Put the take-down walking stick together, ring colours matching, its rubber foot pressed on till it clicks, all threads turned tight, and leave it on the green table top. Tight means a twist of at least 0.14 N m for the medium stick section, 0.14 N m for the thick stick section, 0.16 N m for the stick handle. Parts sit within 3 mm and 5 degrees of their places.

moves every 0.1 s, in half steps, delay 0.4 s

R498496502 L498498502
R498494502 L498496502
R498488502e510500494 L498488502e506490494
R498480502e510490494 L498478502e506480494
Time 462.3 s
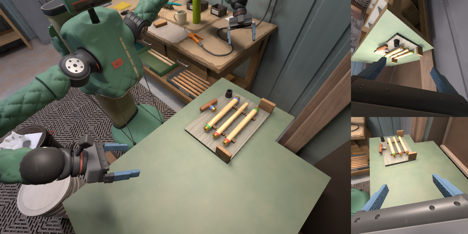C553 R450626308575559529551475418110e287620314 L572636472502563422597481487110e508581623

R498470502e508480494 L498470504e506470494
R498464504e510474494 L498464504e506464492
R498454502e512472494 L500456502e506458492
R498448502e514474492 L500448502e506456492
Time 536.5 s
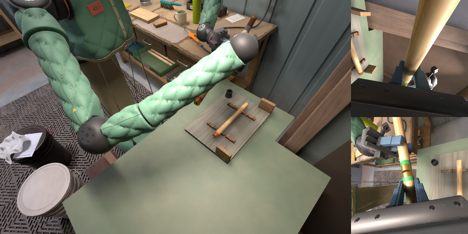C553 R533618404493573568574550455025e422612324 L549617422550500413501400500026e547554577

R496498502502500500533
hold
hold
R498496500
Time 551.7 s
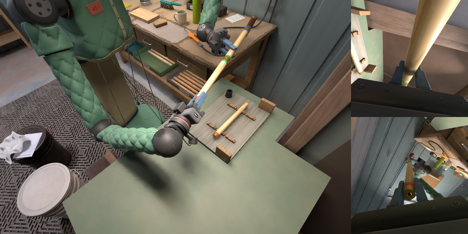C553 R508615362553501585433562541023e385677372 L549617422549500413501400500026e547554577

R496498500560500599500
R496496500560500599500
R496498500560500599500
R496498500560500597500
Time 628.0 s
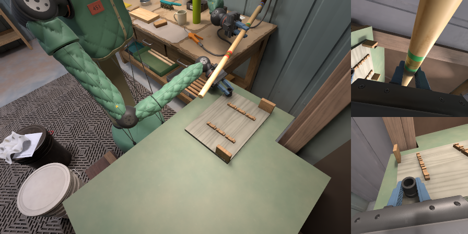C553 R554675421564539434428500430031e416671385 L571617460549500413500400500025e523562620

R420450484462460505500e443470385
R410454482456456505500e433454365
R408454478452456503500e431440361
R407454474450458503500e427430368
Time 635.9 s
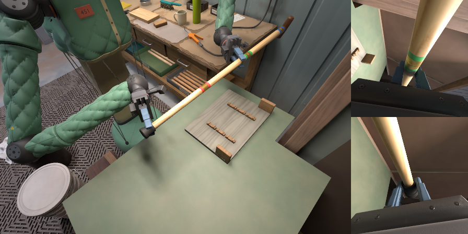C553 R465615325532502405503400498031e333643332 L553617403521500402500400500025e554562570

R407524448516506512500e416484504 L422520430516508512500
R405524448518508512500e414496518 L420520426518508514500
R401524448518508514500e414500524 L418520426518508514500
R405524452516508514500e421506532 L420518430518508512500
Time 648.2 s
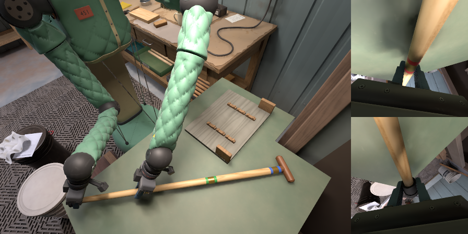C553 R385675288459586470516474405031e382685414 L440680295449579466515469406023e506557407

R518498506
L490494502
hold
R502494504e514494496
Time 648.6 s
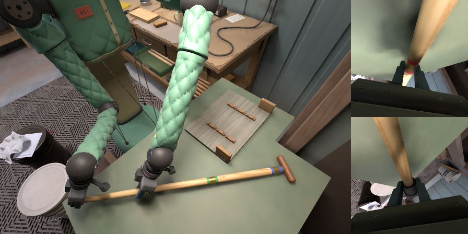C553 R386675288458586470516474405031e380685414 L441680295449579466515469406023e506556407

R494494502e520492498
R488496502e514494496
R486496500
R488496500
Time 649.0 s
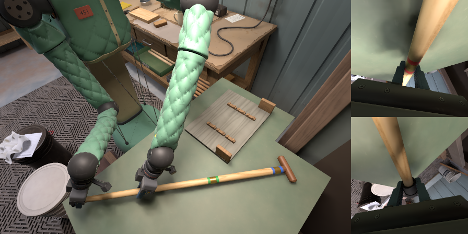C553 R387676288458586470515474405031e380685414 L442680296450579465515469406023e506556407

hold
hold
hold
L500496504500500500500
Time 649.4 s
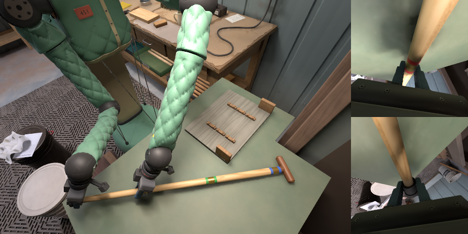C553 R385675288458586470515474405031e382685415 L440680295449579465516469406023e505556406

hold
hold
hold
L500496504
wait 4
L500496504500500500523
hold
hold
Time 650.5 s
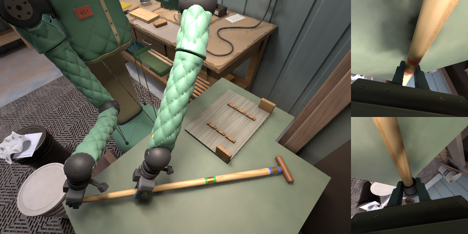C553 R384675288458586470515474405031e381685415 L439680295449579465516469406023e505556406

hold
L506488506
L516476510
R500500504500500498500 L526460519
R498510504500500496500e486504490 L531448529
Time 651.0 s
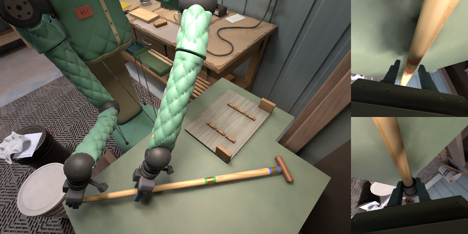C553 R384675288458586470515474405031e381685415 L440680296449579465516469406046e505556406

R498522504502500494500e480506492 L533436539
R498528502502500492500e490502498 L531430551
R500530502502498492500 L527426559
R500526502500498492500 L527428565
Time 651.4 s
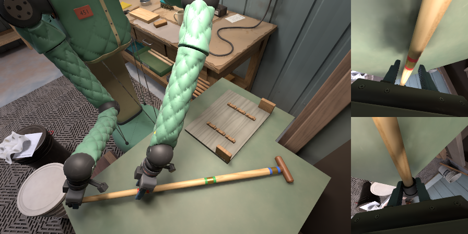C553 R384676288459586470515474405031e381685415 L443676297449579465516469406046e508552408

R500518504500500494500 L523436562
R502510502 L517448550500502502500
R502506502 L511462534
L504484516
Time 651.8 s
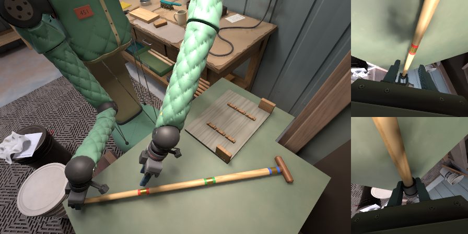C553 R384682288461587471515474404031e378686416 L449663307450579465516469406046e516538416

R500496502
R500494500500498496500
R500494502 L500496504
hold
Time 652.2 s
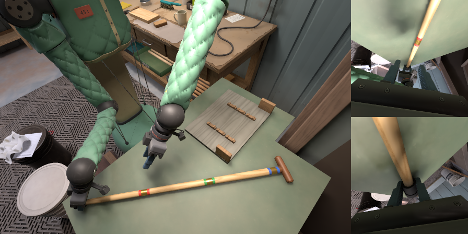C553 R384686288463588471514474404031e378686417 L453652317449579465516469406046e523528425

hold
hold
hold
R502496502
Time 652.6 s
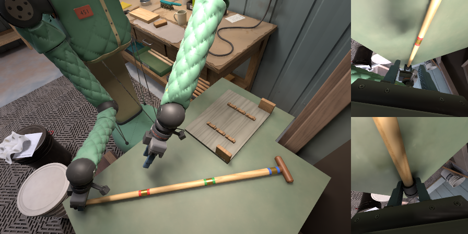C553 R384686288463588471514474404031e378686417 L453652317449579466515469406046e523528425

L502496504
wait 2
R502496504
hold
R502498502
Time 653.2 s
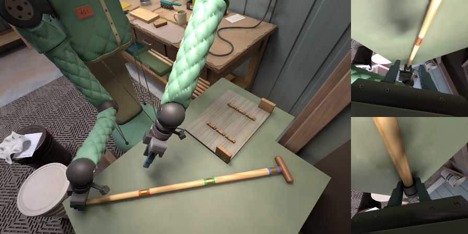C553 R384686288463588471514474404031e378686418 L453652317449579466515469406046e523528425

R502500502
R502502504
R502502504
R500502502
R500502502
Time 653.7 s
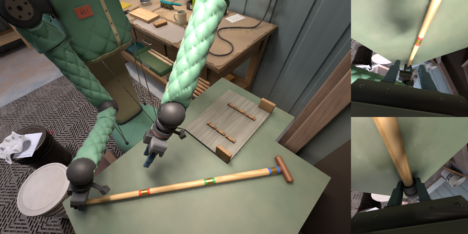C553 R384686288464588471514474404031e378686418 L453652318449579466515469406046e523527426

R500504502
R500496502
hold
hold
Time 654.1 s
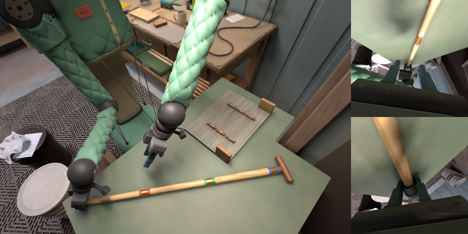C553 R384687288464589471514474404031e378686418 L453652318449579466515469406046e523527426

hold
hold
hold
R500496502500500500513
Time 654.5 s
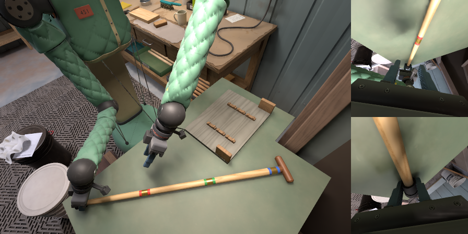C553 R384687288464589471514474404031e378686418 L453652318449579466515469406046e523528426

hold
hold
hold
R502492506
R508480510e496500488
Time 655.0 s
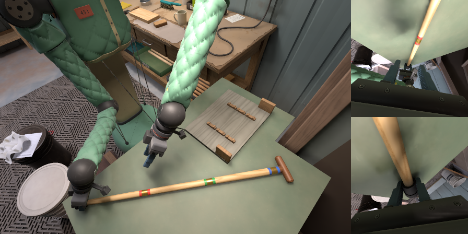C553 R384687288464589471514474404037e378686418 L453652318449579466515469406046e523527426

R512462514e492500482
R512448516e500496480
R508436514e516492478
R502426512e536484477
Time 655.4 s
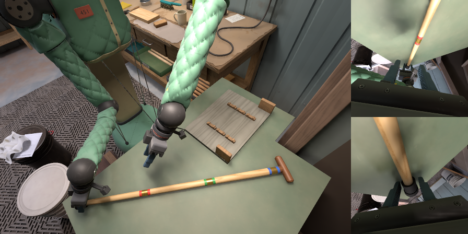C553 R384686288464589471514474404044e378686418 L453652318449579466515469406046e523528426

R494418508e539482473
R486420506e541480471
R480428502e543480473
R482440502e539480475
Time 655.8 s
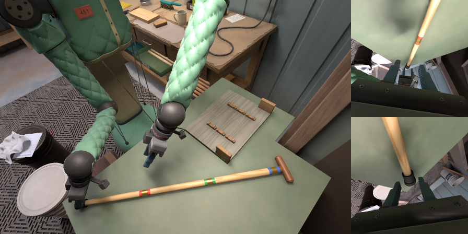C553 R386675291464589471514474404044e378686416 L453652318449579466515469406046e523527426

R488458502e524486479
hold
R498492502
hold
